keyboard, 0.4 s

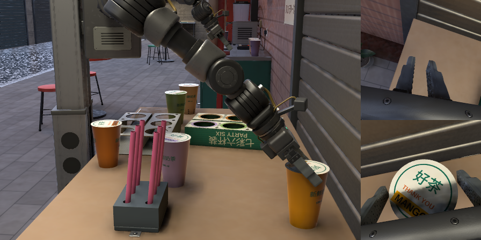R 284 341 915, 68 73 -6, -9 0 -100, 110. L 226 162 2055, 62 79 0, -1 0 -100, 20. Base. Camera 469, 0 24 97, 100 0 0

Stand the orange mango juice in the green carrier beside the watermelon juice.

R> f1 x20
